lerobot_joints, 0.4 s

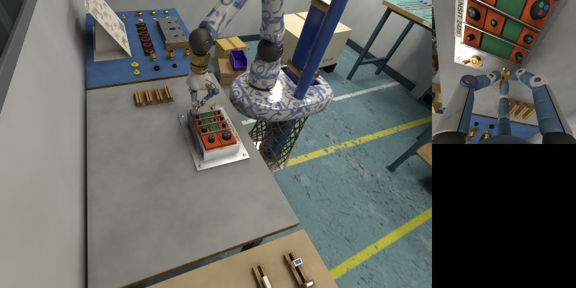R joints -29 15 -7 112 0 53 30, 436 150 106, 1 -3 -100, 99 -15 2, 12, tips 0 -15 146, 14 7 146, -9 5 145. Torso joints 529. Base. Camera 646 827 705, -26 -59 -77, -94 34 7
{"j1.pos": -29.3, "j2.pos": 15.4, "j3.pos": -7.5, "j4.pos": 111.8, "j5.pos": 0.4, "j6.pos": 52.6, "j7.pos": 30.2, "grip.pos": 8, "thumb_x.pos": 0.0, "thumb_y.pos": -14.6, "thumb_z.pos": 146.4, "index_x.pos": 14.5, "index_y.pos": 7.4, "index_z.pos": 146.2, "middle_x.pos": -8.9, "middle_y.pos": 5.4, "middle_z.pos": 144.6, "t1.pos": 528.7, "forward.pos": 0.0, "left.pos": 0.0, "turn_left.pos": 0.0}

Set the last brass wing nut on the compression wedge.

{"j1.pos": -27.7, "j2.pos": 17.0, "j3.pos": -6.7, "j4.pos": 111.7, "j5.pos": 1.3, "j6.pos": 51.9, "j7.pos": 24.9, "grip.pos": 0, "thumb_x.pos": 1.0, "thumb_y.pos": -3.6, "thumb_z.pos": 140.4, "index_x.pos": 2.9, "index_y.pos": -3.3, "index_z.pos": 138.4, "middle_x.pos": -3.9, "middle_y.pos": 0.4, "middle_z.pos": 141.7, "t1.pos": 528.7, "forward.pos": 0.0, "left.pos": 0.2, "turn_left.pos": 0.0}
